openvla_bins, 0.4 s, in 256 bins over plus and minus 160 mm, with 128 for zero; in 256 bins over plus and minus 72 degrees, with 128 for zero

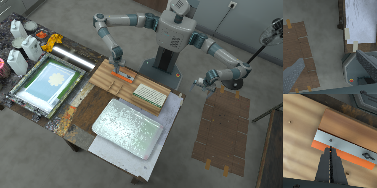R -205 -193 1777, -11 45 89, 97 24 0, 3. L 448 -5 1631, -10 45 89, -91 -39 9, 128. Base. Camera 1579, 11 -45 -88

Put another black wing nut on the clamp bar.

131 115 138 128 128 128 0 128 128 128 128 128 128 255 128 128 128
